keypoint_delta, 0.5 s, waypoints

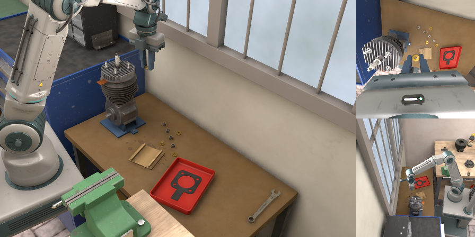R -93 645 1122, 0 100 0, 86 0 -51, 20. Base. Camera 943, 1 61 79, 100 -2 0

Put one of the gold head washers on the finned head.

R413456571499500486500501515 B500500500
